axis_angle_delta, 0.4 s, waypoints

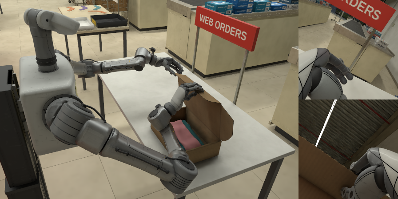R 677 -27 1122, 100 2 -7, 7 0 100, 0, tips 18 45 132, 25 60 135, 7 59 136, -11 60 133. L 749 285 1065, 39 -79 -47, -90 -44 0, 41, tips 14 -22 134, 25 -79 136, 7 -80 135, -11 -80 131. Base. Camera 41 -874 1696, 35 78 -52, 92 -40 3

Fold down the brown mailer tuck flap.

right position: 0.4 0.1 -3.5; rotation: -0.01 -1.00 0.09 5.1; thumb: -0.2 0.2 0.0; index: 0.0 -0.5 -0.1; middle: -0.1 -0.9 -0.4; ring: 0.0 -0.8 -0.3
left position: 0.2 0.0 -0.1; rotation: -0.10 0.99 0.07 0.1; gripper: 4.1; thumb: 0.0 -0.1 0.0; index: 0.1 -0.1 -0.1; middle: 0.0 0.0 0.0
base: 0.0 0.0 0.0
